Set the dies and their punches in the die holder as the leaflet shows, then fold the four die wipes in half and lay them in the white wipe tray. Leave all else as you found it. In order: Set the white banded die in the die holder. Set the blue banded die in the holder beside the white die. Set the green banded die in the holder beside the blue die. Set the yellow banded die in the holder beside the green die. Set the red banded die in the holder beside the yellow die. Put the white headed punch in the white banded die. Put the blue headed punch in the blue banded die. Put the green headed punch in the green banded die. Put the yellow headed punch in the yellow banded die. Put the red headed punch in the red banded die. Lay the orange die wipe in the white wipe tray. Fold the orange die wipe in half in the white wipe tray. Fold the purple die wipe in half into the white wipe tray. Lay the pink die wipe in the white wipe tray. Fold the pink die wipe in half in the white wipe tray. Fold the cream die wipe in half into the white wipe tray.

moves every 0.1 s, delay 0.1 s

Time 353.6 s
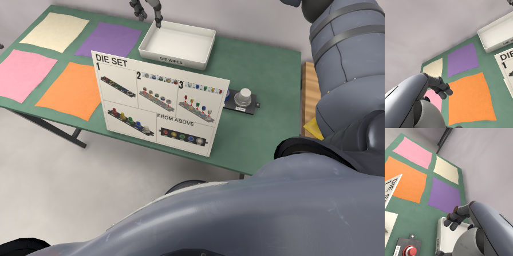C565 R470579375500600500424500565044t515517625i524576625m507576625r490540566l478539559e567547342 L390569330500600500503500400057t515489624i523416625m506416625r490460566l479461559e370570247 E480566

R493495485500516500500 L512504516500505500500t500497500i500504500m500504500
R493494484500515499500e487490502 L513504516501505500500t500497500r500500499
R493494485500515499500e486488501 L513504516501504500500t500488498i500505499m500505499r500500497l500500498e506502514
R493495485500515500500 L511505514500504500500t500496500i500502500m500502500r500500499l500501500
R494496487499513500500 L510504513500504500500t500488498i500507499m500507499r500500498l500500498
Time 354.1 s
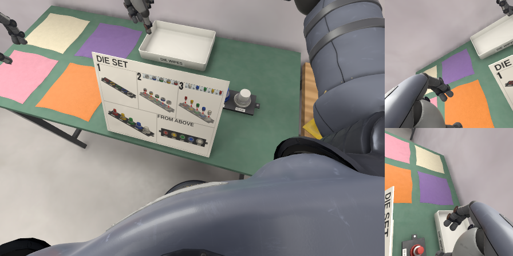C565 R467576367500600500446500584044t515517625i524576625m507576625r490540566l478539559e560542343 L397571338500600500494500400041t515479624i523422625m506422624r490460564l479461558e374571255 E480566

R494495490500510500500 L508502512500503500500t500503501i500500501m500499501r500500502l500500501
R496497492500508500500 L507502508500502500500m500499500
R498498494500506500500 L505501505501502500500t500507501i500499500m500499501
R499499496 L503501503
R499500498500501499500
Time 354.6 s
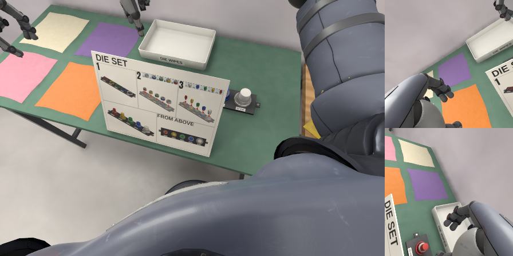C565 R465575363500600500458500591044t515517625i524576625m507576625r490540566l478539559e555540343 L400572343500600500490500401043t515482624i523424625m506423625r490460566l479461559e376572259 E480566

hold
hold
hold
E502500
E515494
E539485
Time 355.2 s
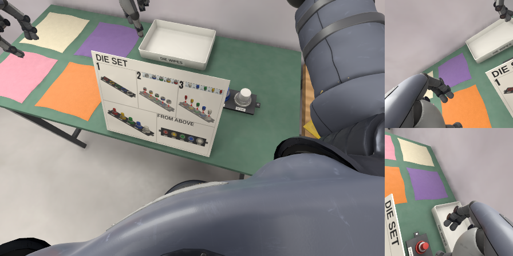C565 R465575363501600500459500591044t515517625i524576625m507576625r490540566l478539559e555540343 L401572343500600501489501401043t515482624i523424625m506424625r490460566l479461559e376572259 E480566

E569472
E599460
E625450
E644442
E656438
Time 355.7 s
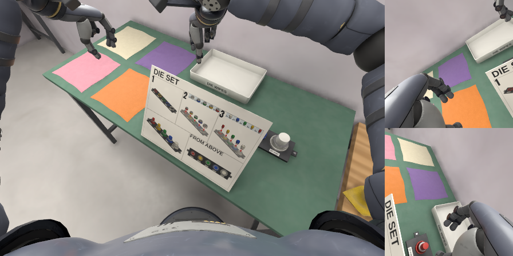C554 R525578362501600500505500600044t515517625i524576625m507576625r490540566l478539559e597543303 L459575374500600500446500416043t515482624i523424625m506424625r490460566l479461559e399575310 E507555

E659437
E654439
E640444
E618452
E590464
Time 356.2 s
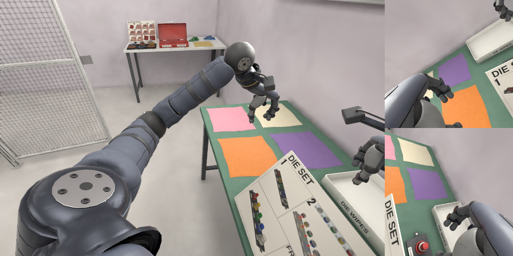C535 R611584297500600499577500564044t515517625i524576625m507576625r490540566l478539559e617549205 L575581354500600500401500483043t515482624i523424625m506424625r490460566l479461559e488581356 E555536

E558477
hold
hold
hold
hold
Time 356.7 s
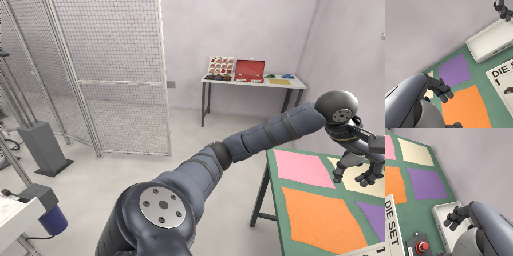C529 R625586265500600499591500542044t515517625i524576625m507576625r490540566l478539559e606551175 L605583330500600500400500509043t515482624i523424625m506424625r490460566l479461559e521583354 E570530

hold
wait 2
B500500502
B501500507
B501500514
B501500522
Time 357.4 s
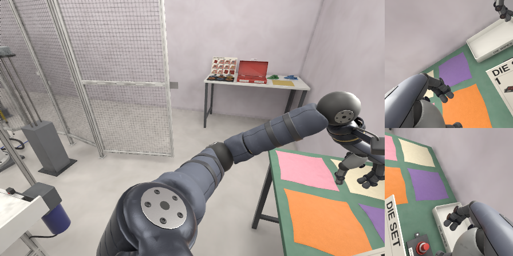C529 R625586265500600499591500542044t515517625i524576625m507576625r490540566l478539559e606551175 L605583330500600500400500509043t515482624i523424625m506424625r490460566l479461559e521583354 E570530

L499500501 B502500529
B503500536
L499500501 B503500542
R500500501 B503500547
B504500553
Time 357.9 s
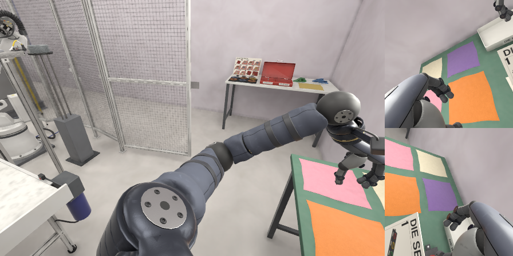C529 R625586265500600499591500542044t515517625i524576625m507576625r490540566l478539559e606551175 L605583330500600500400500509043t515482624i523424625m506424625r490460566l479461559e521583354 E570530

R499499501 B504500558
L499500501 B504500563
B505500567
B506500572
B506500575
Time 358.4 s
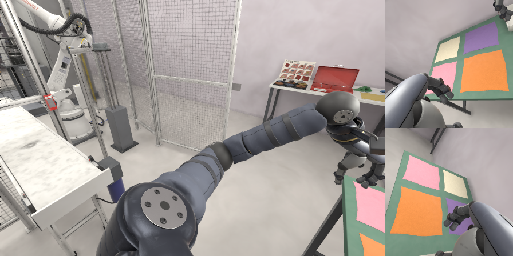C529 R625586266500600499591500542044t515517625i524576625m507576625r490540566l478539559e606551175 L605583330500600500400500509043t515482624i523424625m506424625r490460566l479461559e521583354 E570530

R499500501 B505500578
B505500580
L498499500 B506501582
B506501583
B506501583
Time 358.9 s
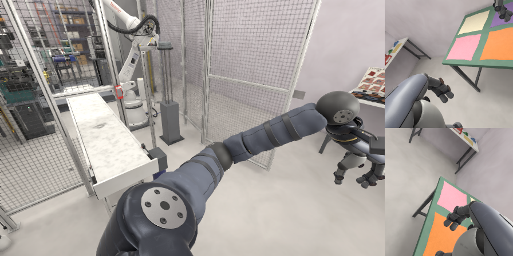C529 R625586266500600499591500542044t515517625i524576625m507576625r490540566l478539559e606551175 L605583330501600500400501509043t515482624i523424625m506424625r490460566l479461559e520583354 E570530

L500500500 B506501582
B506501582
B506500581
B506500578
B505500576
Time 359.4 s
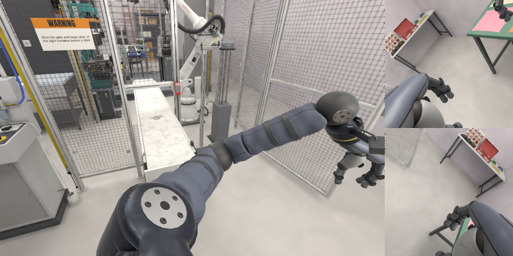C529 R625586266500600499591500542044t515517625i524576625m507576625r490540566l478539559e606551175 L605583330501600500400501509043t515482624i523424625m506424625r490460566l479461559e520583354 E570530

R500500499 B505500573
B505500569
B505500564
B504500560
B504500554
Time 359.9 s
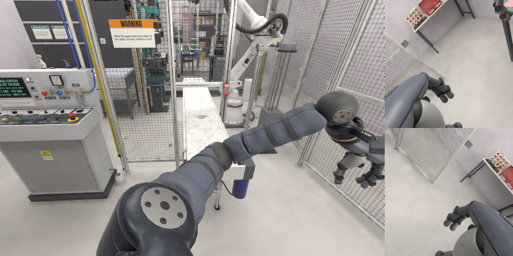C529 R625586266500600499591500542044t515517625i524576625m507576625r490540566l478539559e606551175 L605583330501600500400501509043t515482624i523424625m506424625r490460566l479461559e520583354 E570530

L500499499 B504500549
R500499498 B503500543
L501500498 B503500537
B502500529
B502500523
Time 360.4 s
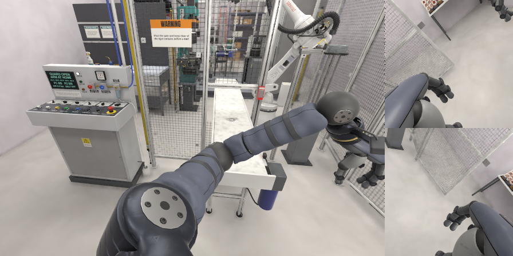C529 R625586265500600499591500542044t515517625i524576625m507576625r490540566l478539559e606551175 L605583330501600500400501509043t515482624i523424625m506424625r490460566l479461559e521583353 E570530

R500500499 B501500516
R501500498 L501499499 B501500509
B502500503
B508500500
B517500499
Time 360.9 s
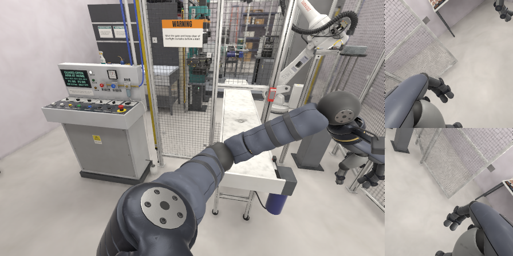C529 R626585265500600499591500542044t515517625i524576625m507576625r490540566l478539559e607551175 L605583330501600500400501509043t515482624i523424625m506424625r490460566l479461559e522583354 E570530

B527500500
L504503502 B537500501
B545500501
B552500501
B557500501
